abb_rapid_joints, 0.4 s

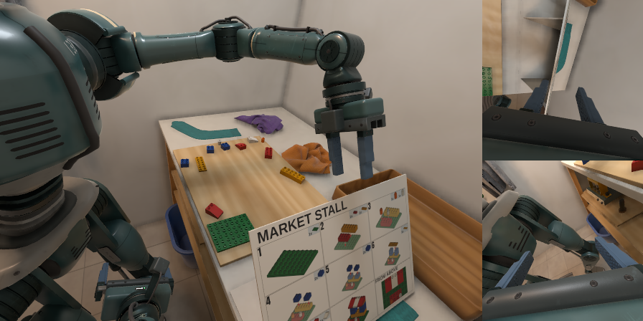R joints 3 37 -43 109 -86 75 -67, 191 -41 851, -48 77 -42, 87 36 -35, 110. L joints 99 25 -91 73 102 -65 -102, 607 46 1126, 26 -43 -87, 45 -74 50, 50. Torso joints 463. Base. Camera 413 -305 1361, -2 82 -57, 99 8 8
T_ROB_R: MoveAbsJ [3.1,37.5,-43.4,109.3,-85.7,75.4,-66.5], vmax, fine, tool0;
T_ROB_R: g_MoveTo 110.0;
T_ROB_L: MoveAbsJ [98.5,25.2,-91.3,72.7,102.4,-64.9,-101.7], vmax, fine, tool0;
T_ROB_L: g_MoveTo 49.9;
Set_torso [462.8];
Set_base [0.0,0.0,0.0];

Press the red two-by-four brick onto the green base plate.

T_ROB_R: MoveAbsJ [3.1,37.4,-43.4,109.2,-85.7,75.3,-66.7], vmax, fine, tool0;
T_ROB_L: MoveAbsJ [99.5,36.2,-96.3,84.2,94.7,-64.8,-91.2], vmax, fine, tool0;
Set_base [-0.3,0.0,0.0];
